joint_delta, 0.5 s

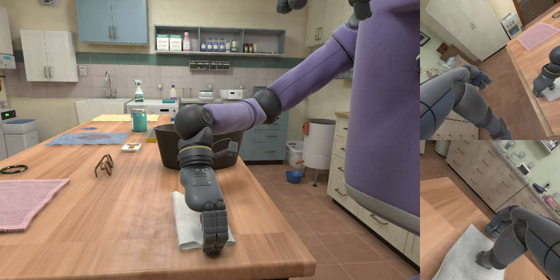R joints 42 34 -47 84 76 -67 -52, 488 -180 15, 1 -1 -100, 20 98 0, 37, tips 17 11 106, 26 64 107, 7 64 107. L joints 114 6 -85 104 75 -97 97, 410 -49 355, 0 0 -100, -100 0 0, 83, tips 17 11 104, 26 -92 107, 7 -92 107. Torso joints 427. Camera 647 181 274, -39 -89 -23, -92 40 2

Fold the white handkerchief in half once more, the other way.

R497500500499501502497483t500508500i500490500m500490500
